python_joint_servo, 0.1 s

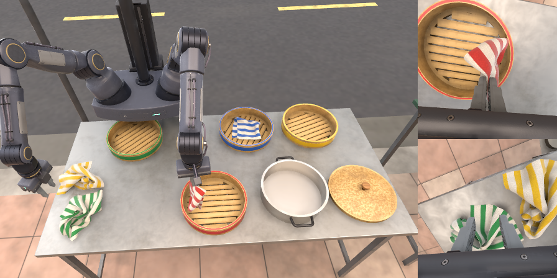R joints 14 45 -4 85 -24 47 -74, 520 -339 880, -1 -1 -100, -96 28 1, 36. L joints -6 49 -12 77 -14 55 9, 569 224 929, -1 1 -100, 5 -100 -1, 3. Torso joints 565. Base. Camera 1113 254 1796, -65 3 -76, 7 100 -2
right.servo_j([0.238, 0.792, -0.064, 1.483, -0.413, 0.819, -1.287])
right.gripper.move(0.036)
left.servo_j([-0.113, 0.858, -0.213, 1.343, -0.239, 0.959, 0.166])
left.gripper.move(0.003)
torso.move(0.565)
base.move(0.000, 0.000, 0.000)

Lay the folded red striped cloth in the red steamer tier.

left.servo_j([-0.097, 0.892, -0.213, 1.353, -0.239, 0.907, 0.165])
left.gripper.move(0.000)
